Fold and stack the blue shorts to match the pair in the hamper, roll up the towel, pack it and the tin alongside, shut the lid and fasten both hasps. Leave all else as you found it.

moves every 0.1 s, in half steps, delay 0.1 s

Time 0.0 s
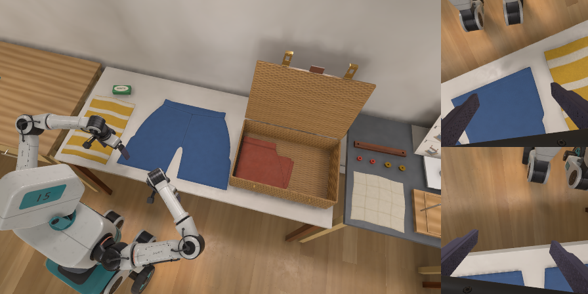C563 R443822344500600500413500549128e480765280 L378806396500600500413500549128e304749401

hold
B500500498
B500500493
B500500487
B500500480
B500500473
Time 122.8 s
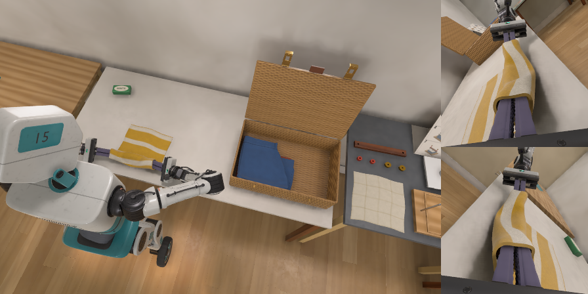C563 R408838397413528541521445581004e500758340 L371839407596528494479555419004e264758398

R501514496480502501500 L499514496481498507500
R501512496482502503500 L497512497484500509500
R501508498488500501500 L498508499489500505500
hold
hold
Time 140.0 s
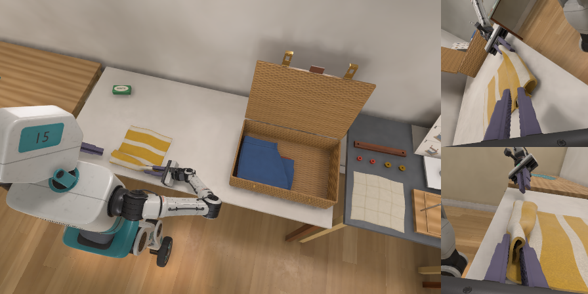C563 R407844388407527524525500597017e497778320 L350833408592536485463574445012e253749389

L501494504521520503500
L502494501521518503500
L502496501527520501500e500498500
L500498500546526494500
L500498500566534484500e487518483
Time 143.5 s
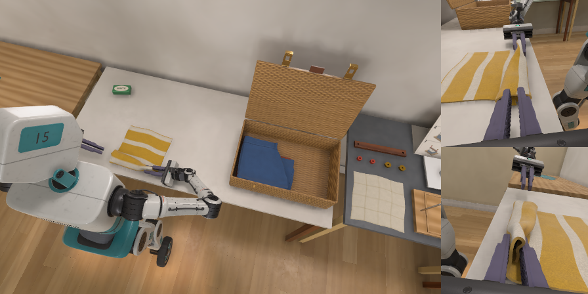C563 R407844388407527524525500597017e497778320 L350832409588542478477497403012e248765376

L526504497501502496500
L526506497499500496540
L528508495499498496500
L529510494499498496521
L531510494498500494500
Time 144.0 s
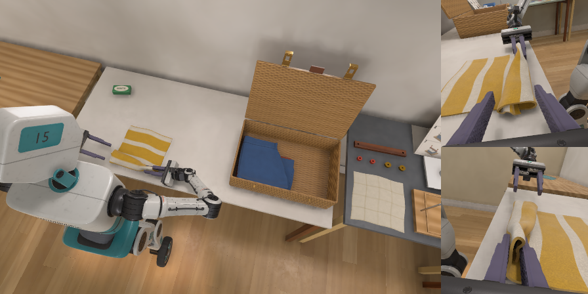C563 R407844388407527524525500597017e497778320 L356833408589539477475500403071e250769377

L531512494498500494500
L539516490498500494500
L544522488498500492504
L541526489498500492500
L533526491498500492500
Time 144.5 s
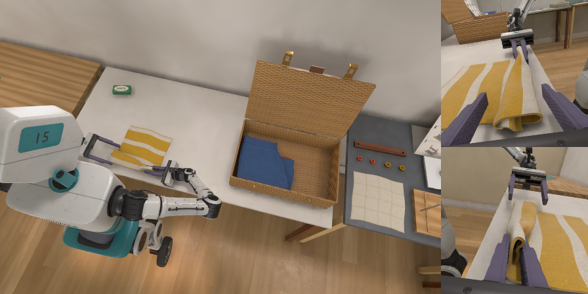C563 R407844388407527524525500597017e497778320 L367837406592533476475500403096e256777379

L521522494498500494500
L510520497
L504516499499498498500
L502512499
L500506500
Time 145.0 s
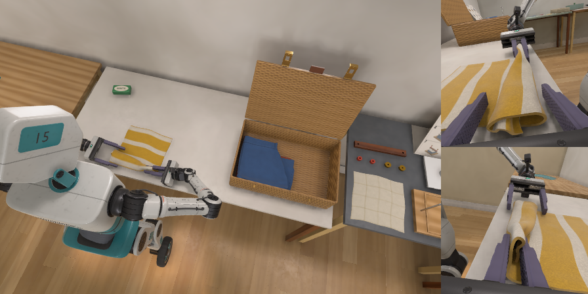C563 R407844388407527524525500597017e497777320 L372843404593528476475500403096e261784379

L500502500
hold
L500500500
L500500500500500500497
hold
L499500498
L499500496
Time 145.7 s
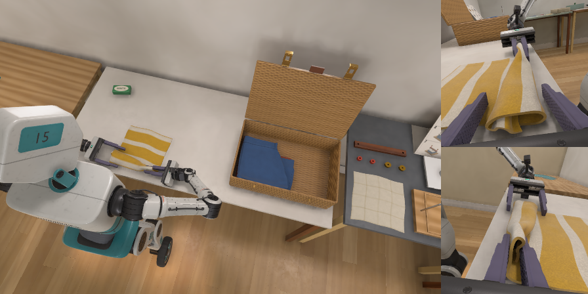C563 R407844388407527524525500597017e497778320 L372844404593528477476500403096e261784379

L498500494500500500497
L498500494
L498500494500500500497
L498500494
L498500492500502500497e499494502
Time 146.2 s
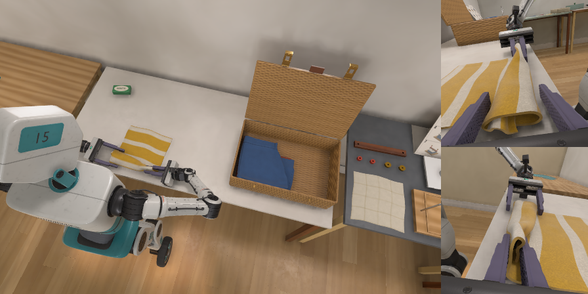C563 R407844388407527524525500597017e497778320 L372844403593528477476500403087e260784378

L498500492e497494503
L498500494500500500497e496496499
L498500494
L496500493500500500497
L498500492
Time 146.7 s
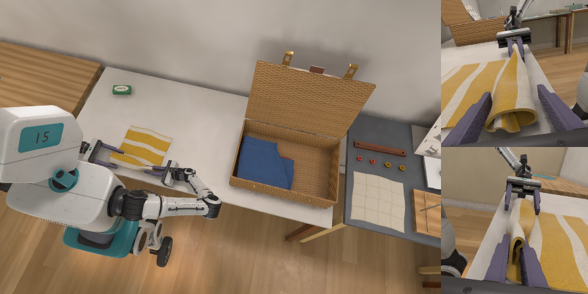C563 R407844388407527524525500597017e497777320 L371844401593528476475500403078e260783378

L498500494500500500497
L498500494
L498500494500500500497
L498500494
L498500494500500500497
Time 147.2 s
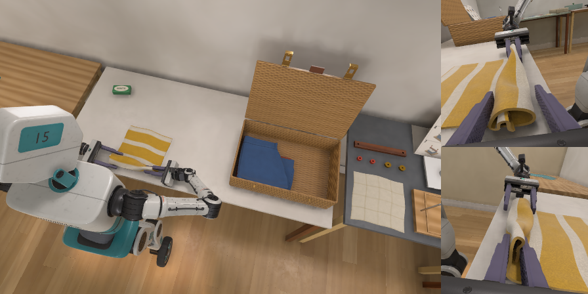C563 R407844388407527524525500597017e497777320 L371844399593528476475500403072e259783377

L498500494
L499500496500500500497
L499500496
L499500496500500500497
hold
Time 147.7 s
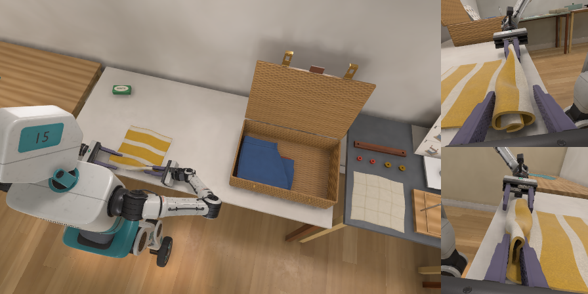C563 R407844388407527524525500597017e497778320 L370844398593528476475500403063e258782377

L499500498500500500497
hold
L500500500500500500497
L500500500
L500500500500500500497
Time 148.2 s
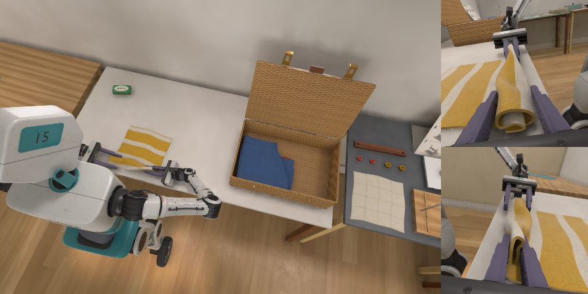C563 R407844388407527524525500597017e497778320 L370844398593528476475500403057e258782377

hold
L500500500500500500497
hold
L500500500500500500497
hold
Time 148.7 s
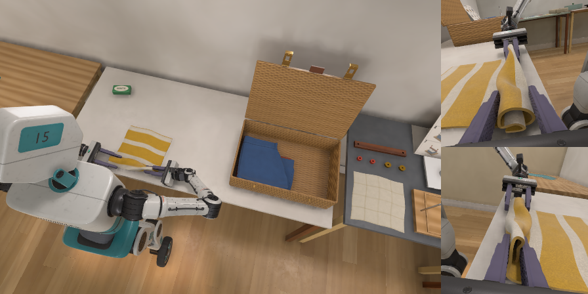C563 R407844388407527524525500597017e497777320 L370844398593528476475500403048e258782376

L500500500500500500497
hold
L500500500500500500497
hold
L500500500500500500497
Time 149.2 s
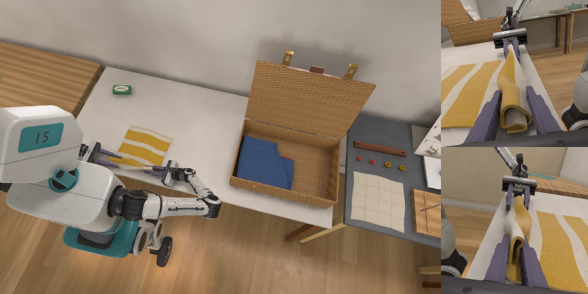C563 R407844388407527524525500597017e497777320 L370844398593528476475500403042e258782376

hold
L500500500500500500497
hold
L500500500500500500497
hold
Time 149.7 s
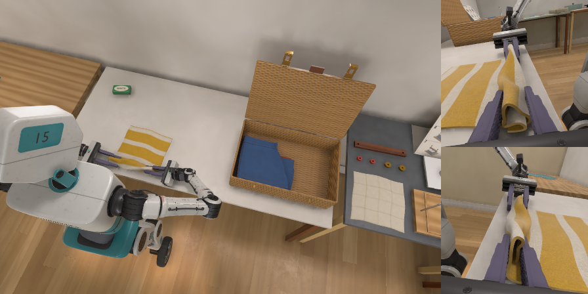C563 R407844388407527524525500597017e497777320 L370844398593528476475500403034e258782376

L500500500500500500497
hold
L500500500500500500497
hold
L500500500500500500497
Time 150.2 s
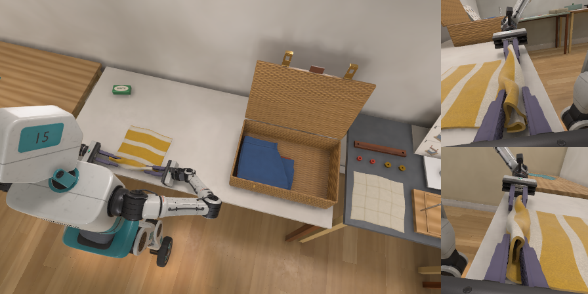C563 R407844388407527524525500597017e497777320 L370844397593528476475500403028e258782376

hold
L500502500500500500497
hold
L500502500500500500497
hold
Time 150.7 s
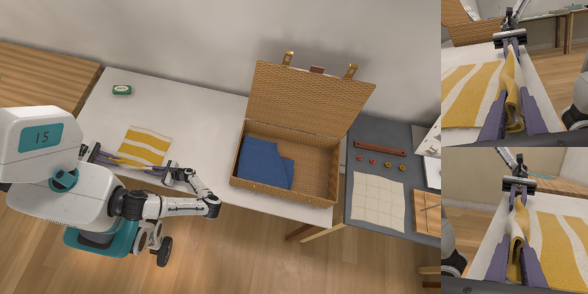C563 R407844388407527524525500597017e497777320 L370844397593527476475500403020e258782376

L500502500500500500497
hold
L502502499500500500497
hold
L500502500
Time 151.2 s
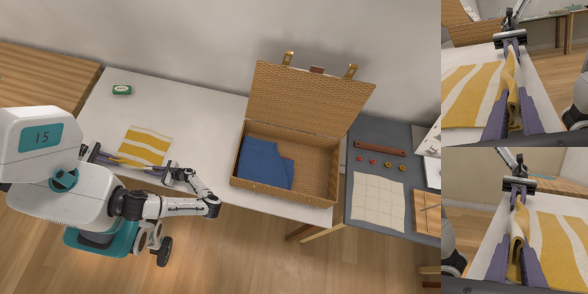C563 R407844388407527524525500597017e497778320 L370844398593527476475500403017e258782376

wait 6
R501492502496500501500 L501494502497500503500
R501486502492500502500 L501488502493500504500
R501482504490500501500 L501484504490500503500
R502478506490500503500 L502480506488500503497
R502474508483500505500 L502476506483500505500
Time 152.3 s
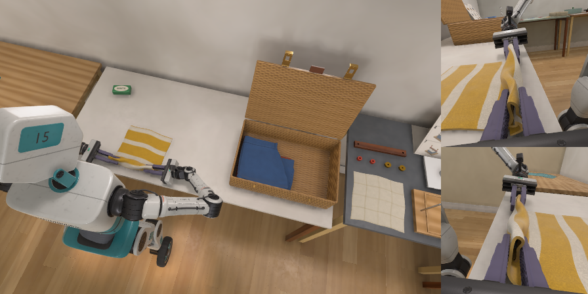C563 R407841389407528523525506597017e498776321 L370841398593528475475494403017e257781378

R502474508475500507500 L502472508475500507500
R503472510471498508500 L505470509471500508500
R503470512471500508500 L505468511471500508500
R504468514471500508500 L503468512471500506500
R503468512471500508500 L504470514471500506500
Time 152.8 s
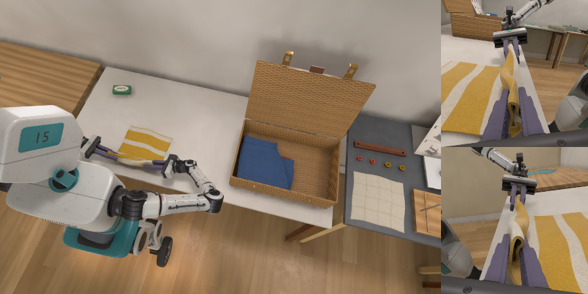C563 R408833391405527516524531592017e499772325 L371833401591527468477469408016e258777382

R504470514469500508500 L504472514469500508500
R504472514466500511497 L504472514465500509500
R504472514466500511500 L504472514465500509500
R504472514465500509500 L504472514465500509500e517488524
R502474516465500509500 L504474515465500509500
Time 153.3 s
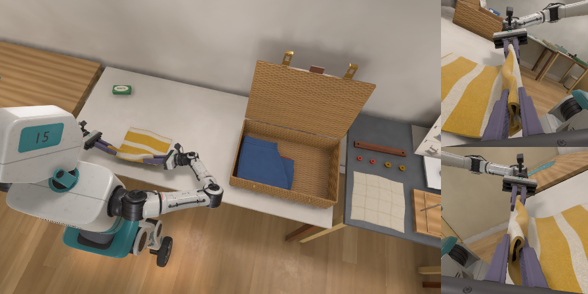C563 R409825395403522508520560578017e499770330 L372825404589522460480440422015e261775387

R502474516465500509500 L505474517465500509500
R504476515465500509500 L504476515465500509497
R504476515465500509500 L504476515465500509500
R505478517465500509500 L504478515465500509500
R505480517465500509500e493494527 L505480517465500509500
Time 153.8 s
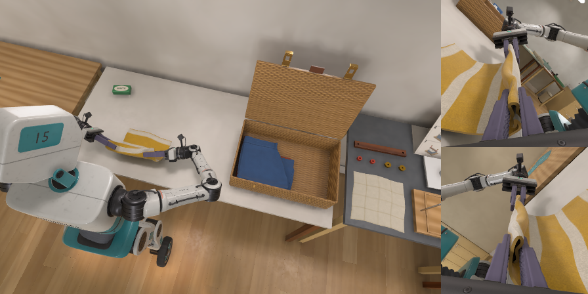C563 R410818399401515502514584553016e497769336 L373818409587515454486416447015e266773393

R504480515465500509500 L505480517465500509500
R505480517465500509500 L507480517465500509500
R505482517463500510500 L506482515463498510497
R505484517463500510500 L505484517463498510500
R505484517463500510500 L503484518465500509500
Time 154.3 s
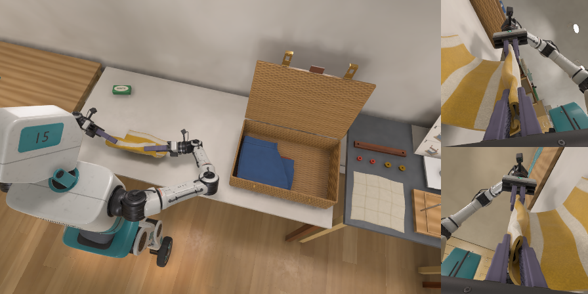C563 R411813404400506498506598521016e495769343 L374813414587506450495402479013e272773397

R505482517463500510500 L505482517465500507500
R505484517465500509500 L505484517463500510500e521498515
R505484517466500511500 L505486517463500510500e521496515
R505484517463502510497 L505484519463500510500
R505486517463502510500 L507486517463500510500
